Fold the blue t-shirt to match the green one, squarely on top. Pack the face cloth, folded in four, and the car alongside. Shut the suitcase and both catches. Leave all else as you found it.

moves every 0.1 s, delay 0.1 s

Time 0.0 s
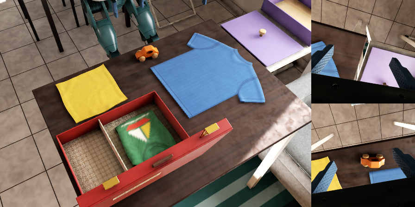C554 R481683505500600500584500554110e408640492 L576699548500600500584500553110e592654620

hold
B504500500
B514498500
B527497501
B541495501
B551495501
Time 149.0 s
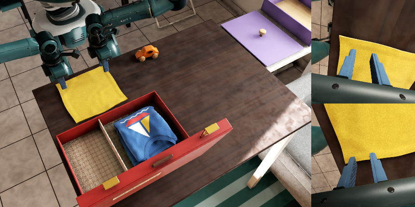C554 R416718436500600500552500415027e353646397 L454718459500600500552500415028e525647478

R492507511 L492508511
R493507510 L493507510
R494506509 L494506509
R495506508 L495506508
hold
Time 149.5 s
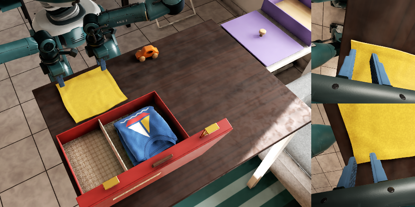C554 R413721441500600500552500415027e352650399 L450722464500600500552500415028e522651477

R499501502 L499501502
L500500500
hold
hold
R500502499 L500502499
R500504499 L499505499
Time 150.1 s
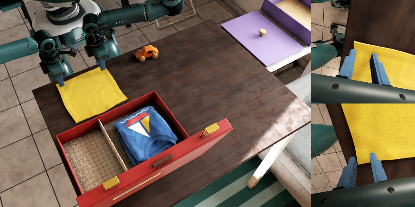C554 R412722442500600500552500415027e352651399 L450722465500600500552500415028e522652477

R500507499 L499507499
R500507499 L498507499
R501507499e503501499 L498508499
R501507499e503501499 L498508499e498502498
R501507499e502502500 L499507499
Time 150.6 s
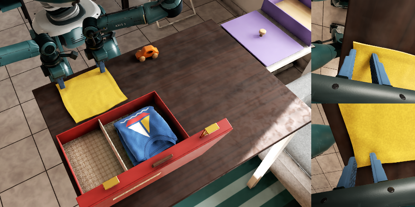C554 R412725442500600500552500415027e353652399 L449726465500600500552500415028e521654477

R500506499 L499505499
hold
hold
R500503499500500500497 L500504499500500500495
R501503498500500500492 L500503498500500500490
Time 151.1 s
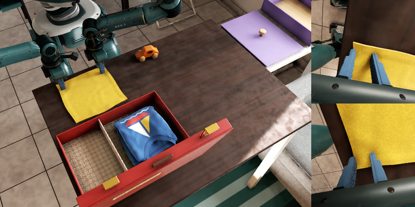C554 R413726442500600500552500415026e353652399 L449727464500600500552500415028e520654476

R501503498 L501503498
R501503497500500500496 L502503498501500501497
R501503497 L502503497
R501503497500500500495 L502503498500500500496
R501503496 L502503497
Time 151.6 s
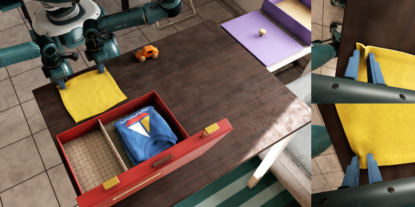C554 R413726441500600499552499415013e353652399 L449727463500600500552500415013e521654477

R501503497501501500497 L502503498500500500497
R501503496 L502503497
R501503497500500501497 L502503498501500500497
R501504496 L503503497
R501504497500500500500 L502503498
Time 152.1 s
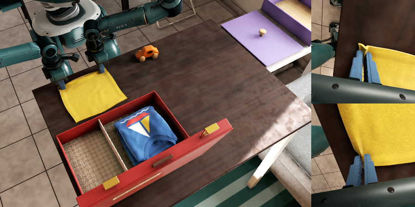C554 R414726440500600500552500415006e353651399 L450727462499600500552501414005e521653477

L502503498
hold
hold
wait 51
R500499499 L502499499
R500495498501500501500 L502495499
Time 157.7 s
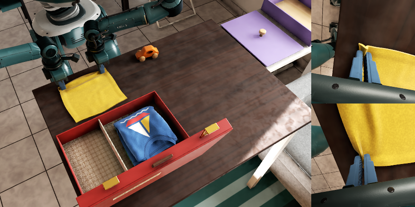C554 R414726439500600500552500415006e353651399 L450727462499600501552501414005e521653477

R500491498 L501491499501500500500
R501489498 L501488499
R502487497501500501500 L502486497501500501500
R503486495502500501500 L504486495502500501500
R504485493502500501500 L504485493502500501500
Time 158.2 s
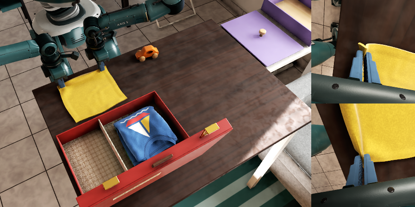C554 R415721438499600502552502415006e353649398 L451721461498600502552502415005e522650477

R505485492502500501500 L505485492502500501500
R506486489 L506486490502500501500
R507488488502500502500 L508488489502500501500
R508489487 L508489488502500501500
R509490486502500501500 L509490487502500501500
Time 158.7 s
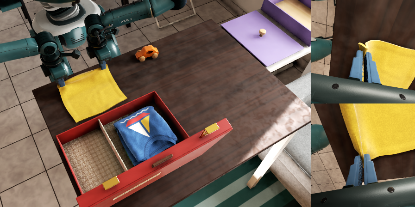C554 R418713433497600506552506415006e353644397 L454714456497600505552506415005e525646477

R509492485502500501500 L509491485502500501500
R509494485 L510493484502500501500
R510495484501500501500e506492497 L510495484502500501500
R510497483501500502500 L510497484502500501500
R510499483502500502500 L510499484501500501500
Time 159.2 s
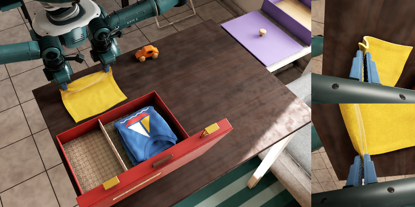C554 R423709425495600508552510415006e355640396 L459710447495599509551510415005e526643478

R510501483 L510501484501500501500e501497500
R509503484502500501500 L510503484502500501500e500497499
R509505485 L510505484502500501500
R509507485502500501500 L510507485502500501500
R508509486 L509508487502500501500
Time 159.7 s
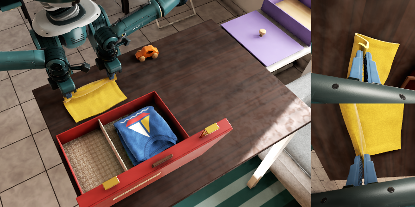C554 R428711416493599512552514416006e359640395 L464711439493599512551514415005e526642478

R508510487501500501500 L508510488501500501500
R507511488501500501500 L507511488501500501500
R506513490502500502500 L506513490502500501500
R505514491 L505514491502500501500
R504514493501500501500 L505515493501500501500
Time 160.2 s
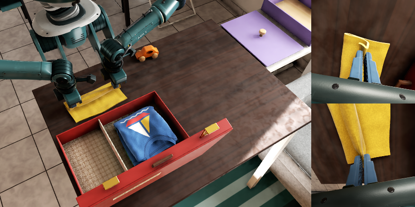C554 R432717410491598515551518416006e363642394 L468717433491598516551518416005e524645477

R503514494501500501500 L504514495501500501500
R501514496502500501500 L502513497
R500512498 L501512498501500501500
R500507499 L501507499
hold
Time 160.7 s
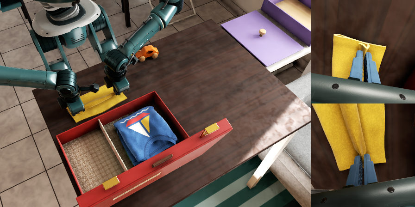C554 R433723408490598518551520417006e366646395 L469724431489598517551521416005e522650476

R500501500
hold
R500501500500500500526 L500501501500500499527
R498501502497500498500 L500501501497500497500
R497502504494500497500 L499501502495500496500
R498503504493500496500 L499502503494500496500
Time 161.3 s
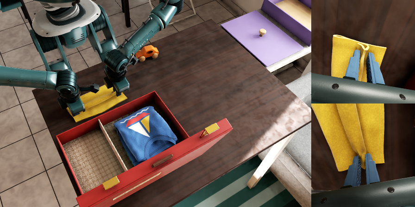C554 R433724408491598516551518416015e366646395 L469724431491598516551518416019e522650476

R499504503494500496500 L498503502494500497500
R500503501496500497500 L499503500495500497500
R501502499496500497500 L500502499496500497500
R503501496496500498497 L502501497496500498500
R503501495497500498500 L504501494497500498497e500494498
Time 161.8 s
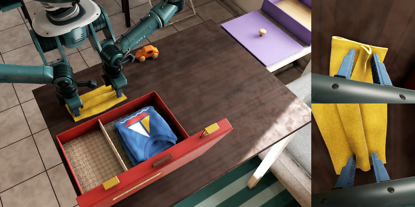C554 R432725409497600506552507415032e363646395 L468726432497600506552507415032e523649477

R505500492497500498500 L505500492497500498500e499494497
R505500491498500498497 L505500491
R506500491498500499500 L505500491498500499500
R505501492498500499497 L505500492498500499496
R505501492 L505500492
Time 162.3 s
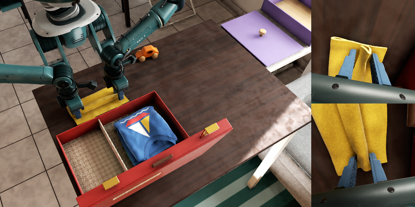C554 R434725406499600501552502415026e363646395 L471726428499600502552502414029e523648476

R505501492500500499497 L505500492
R505501492500500500500 L505500492
R505501491 L505500492500500500495
R506500491 L505500491
R506500490500500500497 L506500491500500500497
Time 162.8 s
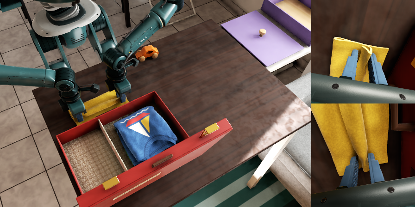C554 R437725401500600500552500415020e365646395 L473726423500600500552500414020e522648475

R505500491 L506500491
R504500492e504497499 L505499493
R503499495e503496499 L502498496
R501496498 L501495498500500500503
R500492501 L499491500
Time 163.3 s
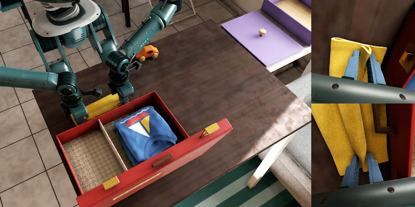C554 R439725397500600500552501415018e368645394 L476725420500600500552500415017e521648475

R500488501500500499504 L499488501500500500504
R499483501 L499484502
R498480502 L499481502500500500505
R498478504 L498478504
R498478505 L498478505
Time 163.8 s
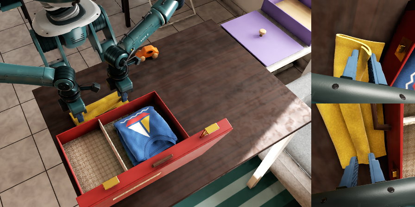C554 R439718398501600500552500415021e366642394 L475718420500600500552500414022e522644475

R498485503 L498485503
hold
hold
L500500500
hold
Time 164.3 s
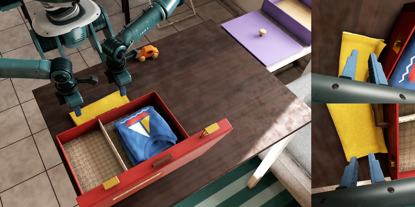C554 R438711399501600500552500415021e364640394 L475712421500600500552501415022e524641476

hold
R500500500500494500500
R500500501500487500503
R499500501500483500500
R499501501500483500500
R499501500500483500500
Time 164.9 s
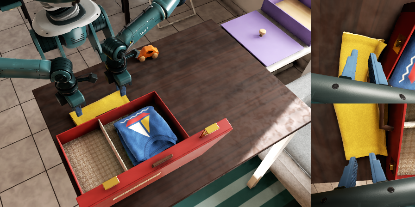C554 R438711399500600500564500424024e364640394 L475712421500600501552501415022e524641476

R499500500500483500500
R499500500500483500500
R499501501500483500500
R500501501500483500500
R500501500500483500500
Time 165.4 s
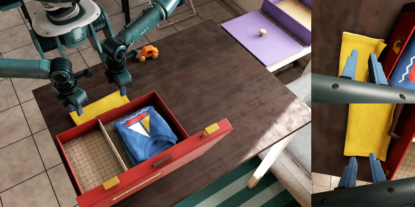C554 R437712400500600500585500447024e364639394 L475712421500600501552501415022e524641476

R500501500500484500500
R499501500500484500500e501495499
R499501501500483500500 Le500496499
R500501501500483500503 L500500500
R500502500500484500500 L499501500
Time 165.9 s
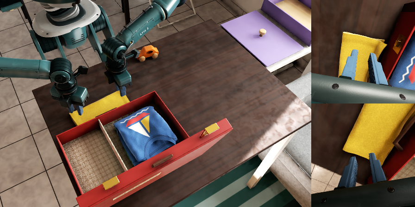C554 R437712400500600500597500475024e364638394 L475712421500600501552501415022e524641475

R499503500500484500500 L500504501
R499502500500483500500 L500505500
R500502500500483500500 L500505500
R500502500500483500500 L499506501
R500502501500483500500 L499506501
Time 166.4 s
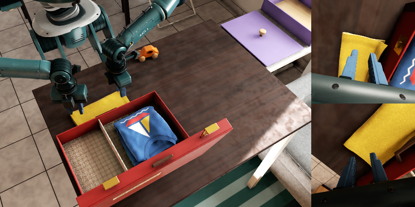C554 R437713400500600500600500506027e364638394 L474714421500600501552501415022e523641475

R500502501500483500500 L499506501
R500503500500484500503 L499506500
R500503500500484501500 L499507500
R499503500500484501500 L499507500
R499503500500485500500 L499507501
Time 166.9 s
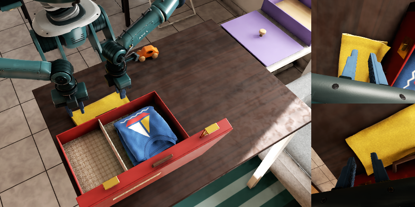C554 R437715400500600500593500536030e365638394 L474717422500600501552501414022e523643475

R500504500500487500500 L499506501
R500506500501492500500 L499505501
R500509500 L499505500
R500511500 L499505500
R500511500 L500504500
